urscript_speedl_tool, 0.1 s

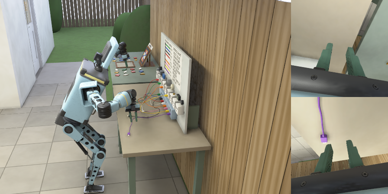R -88 1071 1956, 12 87 -48, 97 0 24, 30. L -194 907 2843, 20 98 3, -14 0 99, 30. Base. Camera 1160, 0 41 91, 100 0 0

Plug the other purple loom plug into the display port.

speedl(in_tool([-0.037, -0.104, 0.029, 0.23, -0.01, 0.48]), a=5) # right
rq_move(186) # right
speedl(in_tool([0.000, 0.000, 0.000, 0.00, 0.00, 0.00]), a=5) # left
rq_move(186) # left
set_base([0.000, 0.000, 0.00])
